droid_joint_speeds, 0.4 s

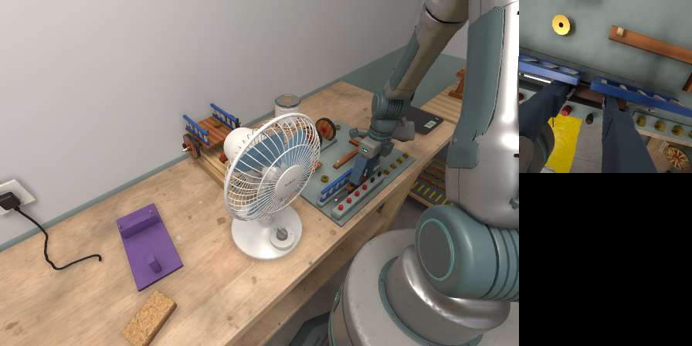R joints 54 34 125 0 22 135, 286 -348 54, 0 1 -100, -16 -99 -1, 57. Torso joints 273. Base. Camera 135 322 658, 49 -52 -70, -75 -66 -4

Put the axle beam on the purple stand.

[-0.01, -0.31, -0.02, -0.01, 0.32, -0.04, 0.45, 0.000, 0.000, 0.000, 0.000]
